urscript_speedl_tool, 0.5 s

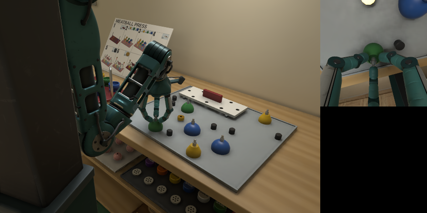R 0 414 707, 0 100 0, -4 0 -100, 24, tips 0 -20 152, 18 10 152, -17 10 152. Base. Camera 468, 2 47 88, 100 -3 0

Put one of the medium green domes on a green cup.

speedl(in_tool([0.000, 0.000, 0.000, 0.00, 0.00, 0.00]), a=5)
rq_move(236)
set_thumb([0.000, 0.015, 0.000])
set_index([-0.012, -0.009, 0.000])
set_middle([0.012, -0.009, 0.000])
set_base([0.000, 0.000, 0.000])
